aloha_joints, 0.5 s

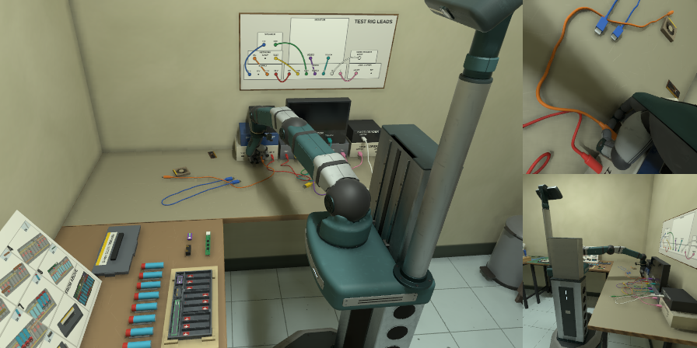R joints 76 76 32 62 -82, 196 -696 831, -57 -20 -80, 82 -3 -57, 0, tips 21 36 106, 19 55 108, 7 45 62. Torso joints 606. Base. Camera 381 764 1633, -10 -85 -51, -99 11 2
[1.334, 1.323, 0.556, 1.083, -1.425, 0.00, 0.021, 0.036, 0.106, 0.019, 0.055, 0.108, 0.007, 0.045, 0.062, 0.606, 0.000, 0.000, 0.000]

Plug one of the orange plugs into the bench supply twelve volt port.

[1.330, 1.300, 0.596, 1.087, -1.410, 0.00, 0.019, 0.044, 0.102, 0.020, 0.046, 0.103, 0.007, 0.045, 0.062, 0.606, 0.000, 0.000, -0.002]
